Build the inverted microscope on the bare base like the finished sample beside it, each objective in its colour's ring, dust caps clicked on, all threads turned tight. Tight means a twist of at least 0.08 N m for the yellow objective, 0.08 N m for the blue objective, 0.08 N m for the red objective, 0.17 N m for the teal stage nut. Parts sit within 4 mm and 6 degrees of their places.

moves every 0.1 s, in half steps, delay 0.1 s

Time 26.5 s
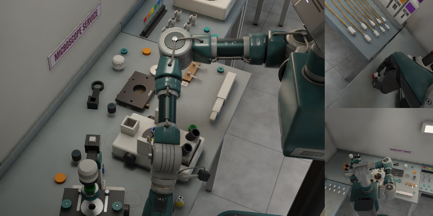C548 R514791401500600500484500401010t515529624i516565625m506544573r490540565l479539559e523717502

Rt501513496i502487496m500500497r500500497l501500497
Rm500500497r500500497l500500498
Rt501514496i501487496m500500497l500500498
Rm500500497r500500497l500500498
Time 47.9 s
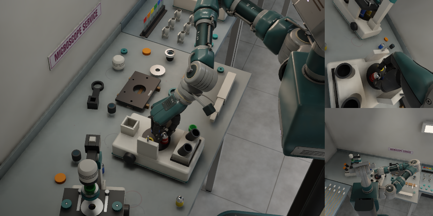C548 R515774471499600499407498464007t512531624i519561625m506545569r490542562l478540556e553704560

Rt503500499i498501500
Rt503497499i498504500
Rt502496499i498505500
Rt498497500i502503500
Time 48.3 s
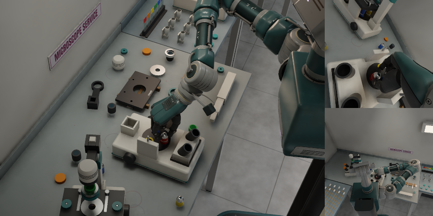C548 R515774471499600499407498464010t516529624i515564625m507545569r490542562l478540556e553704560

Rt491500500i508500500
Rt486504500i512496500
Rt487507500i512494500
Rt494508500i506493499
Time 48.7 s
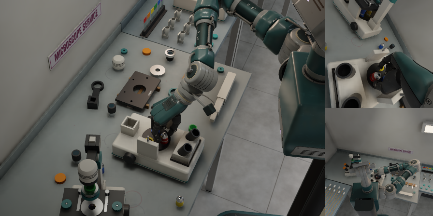C548 R515774471499600499407499464012t508528624i523565625m506545569r490542562l478540556e553704560

Rt504512499i498489497
Rt511516498i492484495
Rt512516496i492484494
Rt514510498i494488496
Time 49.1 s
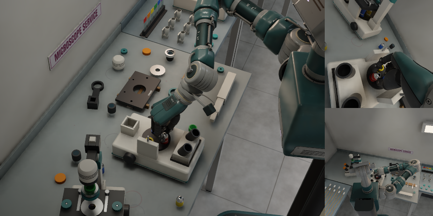C548 R515774471499600499407499464000t503537624i527557624m506545569r490542562l478540556e553704560

Rt515511497i496488495
Rt515513496i496488494
Rt513515495i495486494
Rt513516494i495485493
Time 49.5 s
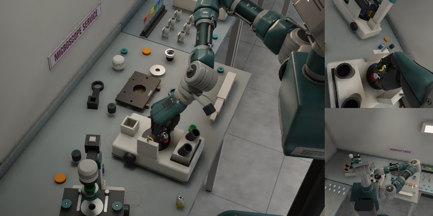C548 R515774471499600499407498464003t507534625i525559625m506545569r490542562l478540556e553704560

Rt512517493i496484493
Rt511519493
hold
hold
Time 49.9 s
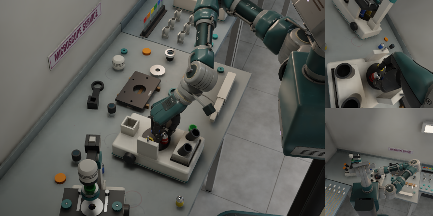C548 R515774471499600499407498464007t513531624i518561625m506545569r490542562l478540556e553704560

Rt503498499i498503500
Rt503496499i498505500
Rt501496500
Rt494498500i505502500
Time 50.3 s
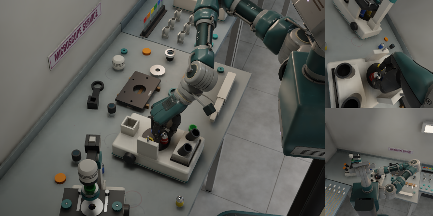C548 R515774471499600499407498464010t517529624i516564625m506545569r490542562l478540556e553704560

Rt487502500i510498500
Rt486506500i513495500
Rt491508500i509493500
Rt500510499i501491498
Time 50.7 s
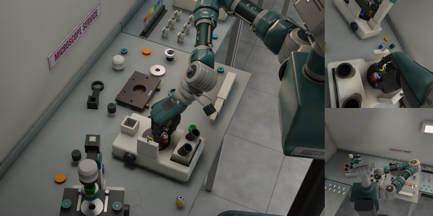C548 R515774471499600499407499464010t505529624i526564625m506545569r490542562l478540556e553704560

Rt509514498i494486496
Rt512516497i492484494
Rt514511498i494488495
Rt514511498
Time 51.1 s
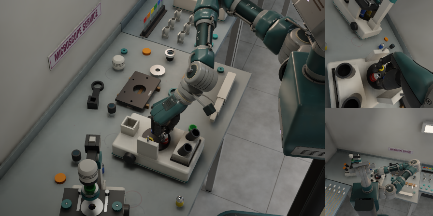C548 R515774471499600499407499464000t504536624i527557624m506545569r490542562l478540556e553704560

Rt514512496i495488494
Rt514514495
Rt513515494i494486493
Ri495485493
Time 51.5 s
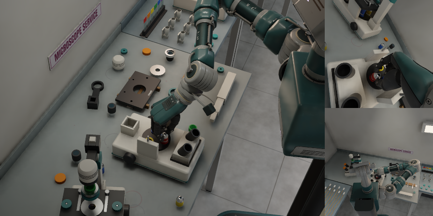C548 R515774471499600499407499464003t508534624i524559624m506545569r490542562l478540556e553704560

Rt511518493i496484493
Rt510519493
Ri500483494
Rt503499499i499501500
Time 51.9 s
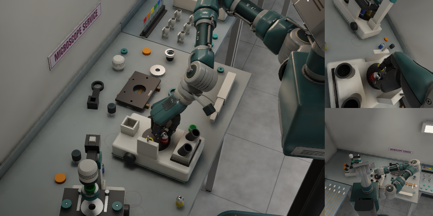C548 R515774471499600499407499464007t514531624i517561624m506545569r490542562l478540556e553704560

Rt502496499i499504500
Rt500496500i499505500
Rt496497500i503503500
Rt490501500i509500500
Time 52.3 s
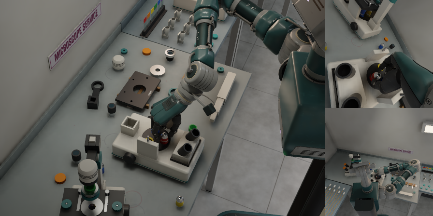C548 R515774471499600499407499464012t517528624i515565624m507545569r490542562l478540556e553704560

Rt486505500i513495500
Rt487507500i511493500
Rt496509500i504492499
Rt506513499i496488497
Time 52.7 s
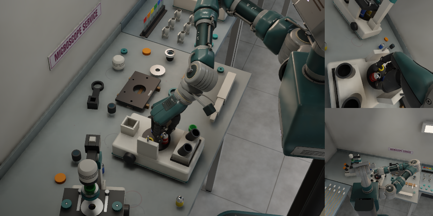C548 R515774471499600499407499464008t502531624i529562625m506545569r490542562l478540556e553704560

Rt512516497i492484495
Rt515511498i494488496
hold
Rt514511497i494488494
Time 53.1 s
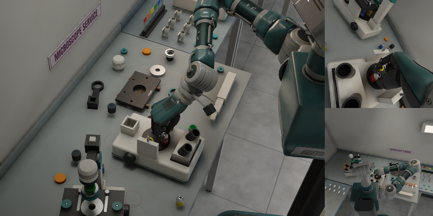C548 R515774471499600499407498464000t504536624i527557625m506545569r490542562l478540556e553704560

Rt514513496i494487494
Rt513515494i494486493
Rt513516493
Rt512518493i497484493
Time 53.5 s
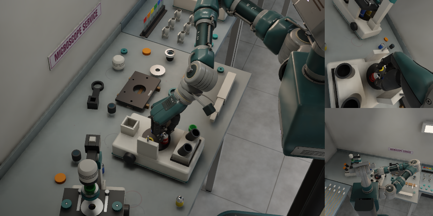C548 R515774471499600499407498464005t509533625i522560625m506545569r490542562l478540556e553704560

Ri498483493
Rt509520493
Rt503500499i497501500
Rt502498499i499503500
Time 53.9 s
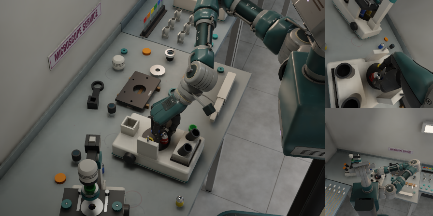C548 R515774471499600499407498464007t515531624i516561624m506545569r490542562l478540556e553704560

Rt501496499i499505500
Rt499497500i501503500
Rt492499500i506501500
Rt487503500i512497500
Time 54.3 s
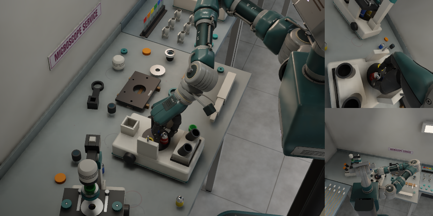C548 R515774471499600499407499464013t516527624i515566625m507545569r490542562l478540556e553704560

Rt486507500i513494500
Rt493508500i508493499
Rt502511499i499490498
Rt510515498i493485496
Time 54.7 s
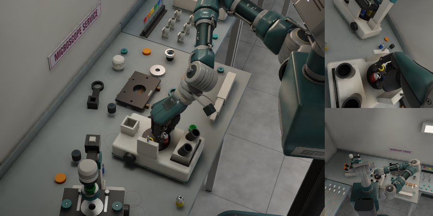C548 R515774471499600499407499464005t501533624i530561625m506545569r490542562l478540556e553704560

Rt512516497i492484494
Rt514511498i494488495
hold
Rt515512496i495488494
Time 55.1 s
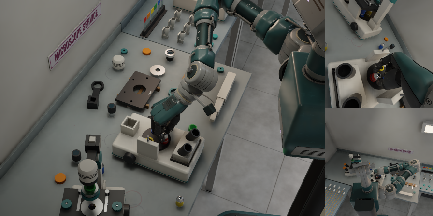C548 R515774471499600499407498464000t504536624i526557625m506545569r490542562l478540556e553704560

Rt514514495i495487494
Rt513515494i495486493
Rt512517493
Rt511518493i497484493
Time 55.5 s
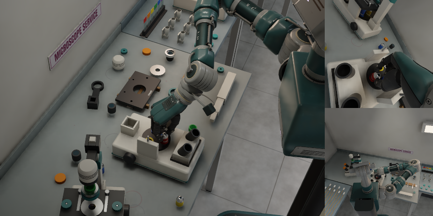C548 R515774471499600499407499464005t510532624i521561625m506545569r490542562l478540556e553704560

Rt510519493
hold
Rt502499499i499502500
Rt501496499i499505500
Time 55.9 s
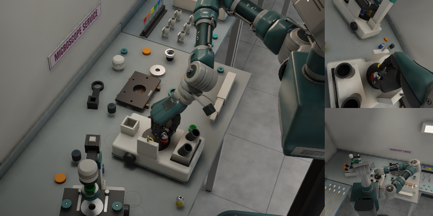C548 R515774471499600499407499464007t516531624i516562624m507545569r490542562l478540556e553704560

Rt500496500
Rt495498500i504502500
R501500499t489501500i510499500
Rt485505500i513495500
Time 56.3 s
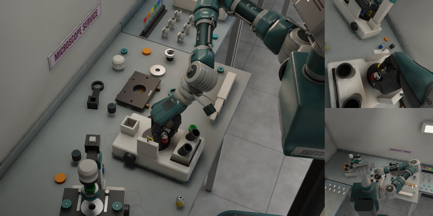C548 R515774471499600499407499464014t515527624i516566624m507545569r490542562l478540556e553704560

Rt489507500i510493500
Rt498510500i503491499
Rt508514499i496487497
Rt513516497i492484494
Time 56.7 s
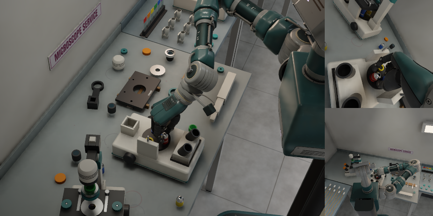C548 R515774471499600499407499464003t501534624i529559624m506545569r490542562l478540556e553704560

Rt514510498i493488495
Rt514510497
Rt514512497
Rt514514495i495487494
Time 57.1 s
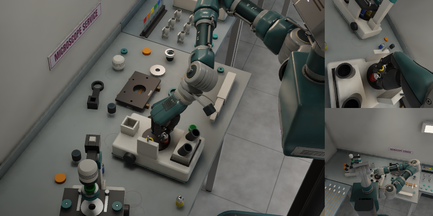C548 R515774471499600499407498464002t505535624i525558624m506545569r490542562l478540556e553704560

hold
Rt513516494i495485493
Rt512518493i496484493
hold
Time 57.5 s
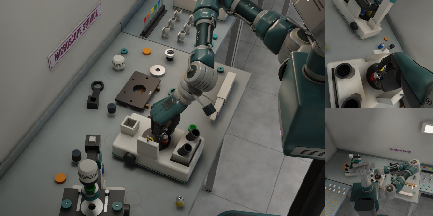C548 R515774471499600499407498464006t510532624i521561625m506545569r490542562l478540556e553704560

hold
Rt503500499i499501500
Rt502497499i499504500
Rt502496500i499505500
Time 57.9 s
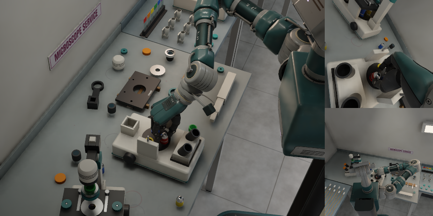C548 R515774471499600499407498464008t516530624i516562625m506545569r490542562l478540556e553704560

Rt498497500i502503500
Rt491500500i507500500
Rt486504500i512496500
Rt486507500i512493500
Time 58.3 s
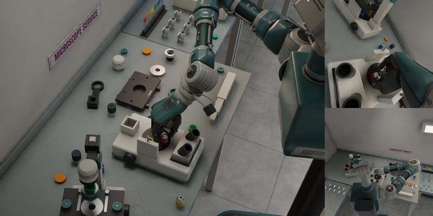C548 R515774471499600499407499464014t513527624i519567625m506545569r490542562l478540556e553704560

Rt494508500i506492499
Rt504512499i498489497
Rt512516497i493485495
Rt513516496i493485494
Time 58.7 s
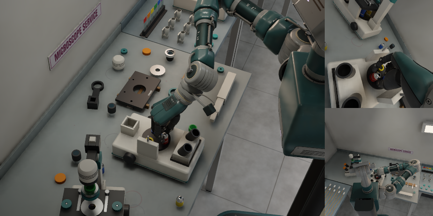C548 R515774471499600499407499464000t503536624i529557624m506545569r490542562l478540556e553704560

Rt514510498i494488496
Rt514510497i493488495
Rt514512496i493487494
Rt514514495
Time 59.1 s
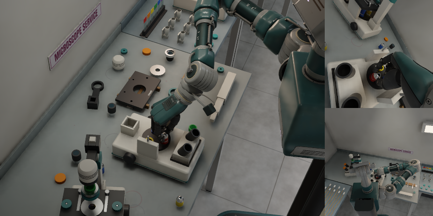C548 R515774471499600499407498464001t506535624i526558625m506545569r490542562l478540556e553704560

Rt513516494i496486493
Rt512518493i496485493
Rt511519493i497484493
hold
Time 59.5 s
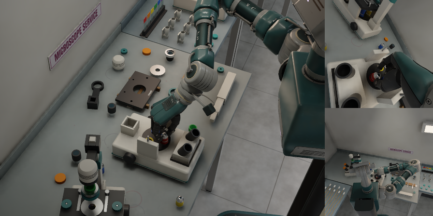C548 R515774471499600499407498464007t512531624i519561625m506545569r490542562l478540556e553704560

Rt508520493
Rt502498499i499502500
Rt501496499i499505500
Rt499496500i500504500
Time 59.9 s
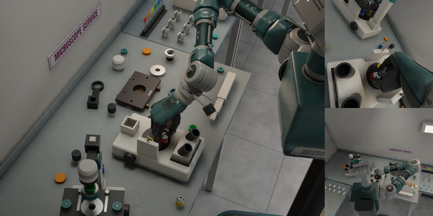C548 R515774471499600499407498464008t516530624i515563624m507545569r490542562l478540556e553704560

Rt493498500i505502500
Rt488502500i511498500
Rt486506500i513494500
Rt491508500i509493500
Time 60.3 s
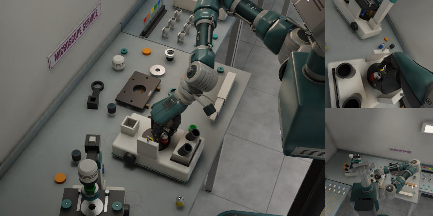C548 R515774471499600499407499464013t510527624i521566625m506545569r490542562l478540556e553704560

Rt500510499i501491498
Rt509514498i494486496
Rt513516497i492484494
Rt514511498i494488495
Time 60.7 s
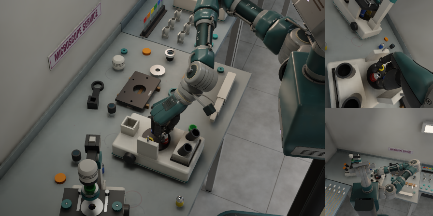C548 R515774471499600499407499464000t503536624i528557624m506545569r490542562l478540556e553704560

R501500499i495488495
Rt514512497i495488495
Rt514513495i495487494
Rt514515494i495486493
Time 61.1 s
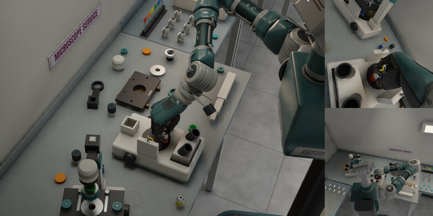C548 R515774471499600499407498464002t506535624i525558625m506545569r490542562l478540556e553704560

Ri495485493
Rt513518493
hold
hold
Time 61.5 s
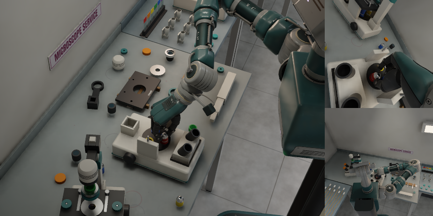C548 R515774471499600499407498464007t512531624i518561624m506545569r490542562l478540556e553704560

Rt503500499i498501500
Rt502496499i498504500
Rt500496500i498504500
Rt496498500i502503500
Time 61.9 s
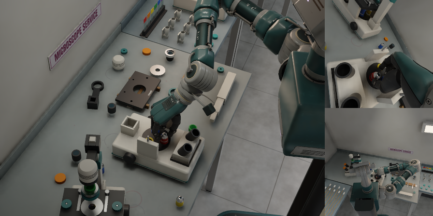C548 R515774471499600499407498464010t517529624i516564625m506545569r490542562l478540556e553704560

Rt490501500i509500500
Rt486505500i513496500
Rt488507500i512493500
Rt496508500i504492499
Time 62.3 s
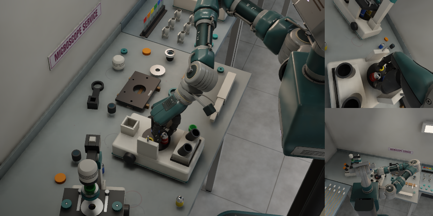C548 R515774471499600499407499464011t507529624i524565625m506545569r490542562l478540556e553704560

Rt506512499i496488497
Rt512516497i492484494
Rt515511498i494487495
hold
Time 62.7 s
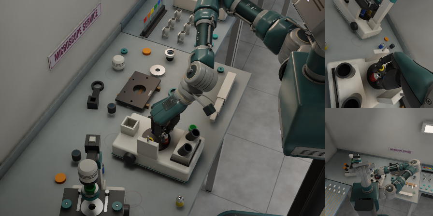C548 R515774471499600499407499464000t504536624i527557624m506545569r490542562l478540556e553704560

Rt514511497i494488495
Rt513513496i493487494
Rt513514495
Rt513516494i495485493
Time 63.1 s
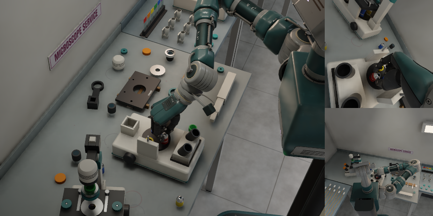C548 R515774471499600499407498464003t507534624i524559625m506545569r490542562l478540556e553704560

Rt513518493i496484493
hold
hold
Rt503500499i498501500
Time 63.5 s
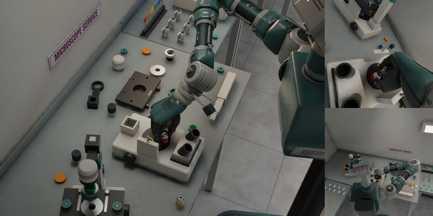C548 R515774471499600499407498464007t514531625i517562625m506545569r490542562l478540556e553704560

Rt501498499i498503500
Rt501496499i498505500
Rt499497500i501503500
Rt493499500i507501500
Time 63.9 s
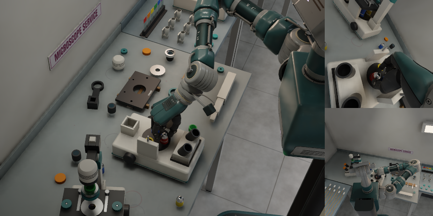C548 R515774471499600499407499464011t516529624i515565625m507545569r490542562l478540556e553704560

Rt487503500i512497500
Rt486506500i512494500
Rt492508500i507493499
Rt502511499i499490498
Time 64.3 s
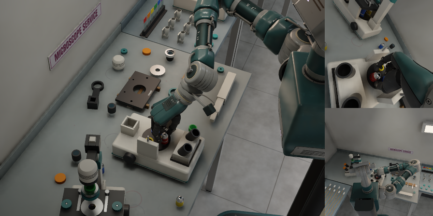C548 R515774471499600499407499464009t504530624i527564625m506545569r490542562l478540556e553704560

Rt511515498i494485496
Rt513516496i493484494
Rt514511498i494488495
Rt514511497i493488494
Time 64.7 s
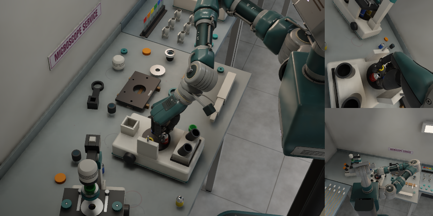C548 R515774471499600499407499464000t504536624i528557624m506545569r490542562l478540556e553704560

Ri493487494
Rt514514495
Rt514516494i496485493
Ri496485493
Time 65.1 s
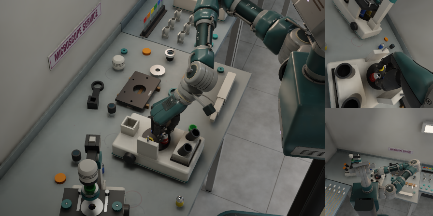C548 R515774471499600499407498464004t507533624i523559625m506545569r490542562l478540556e553704560

Rt512518493i496484493
Rt510519493
hold
Rt502499499i499502500
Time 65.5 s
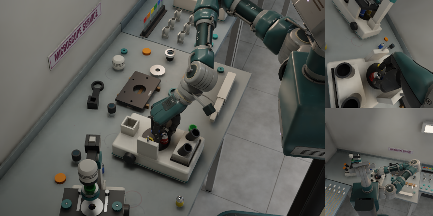C548 R515774471499600499407498464007t515531624i516562625m506545569r490542562l478540556e553704560

Rt501496499i499505500
Rt500496500
Rt495497500i504502500
Rt489501500i510499500
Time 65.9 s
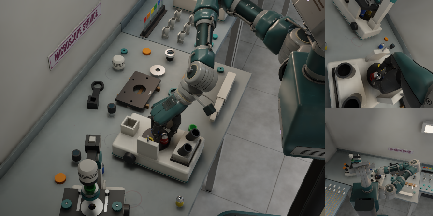C548 R515774471499600499407499464012t517528624i515566624m507545569r490542562l478540556e553704560

Rt485505500i513495500
Rt489507500i510493500
Rt498509500i503491499
Rt507514498i495487496
